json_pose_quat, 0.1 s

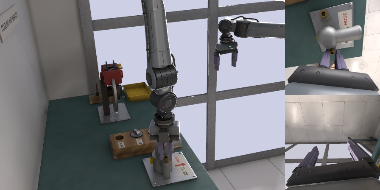R 391 30 180, 0 0 -100, 0 100 0, 94. L -76 604 99, 0 0 -100, -52 -86 0, 19. Base. Camera -894 980 715, 86 -32 -40, -38 -92 -7
{"right": {"position": [0.391, 0.030, 0.180], "rotation": [0.000, 0.000, 1.000, 0.000], "gripper": 0.094}, "left": {"position": [-0.076, 0.604, 0.099], "rotation": [0.002, 0.963, -0.268, -0.001], "gripper": 0.019}, "base": [0.000, 0.000, 0.000]}

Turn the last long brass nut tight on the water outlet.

{"left": {"position": [-0.077, 0.604, 0.116]}}
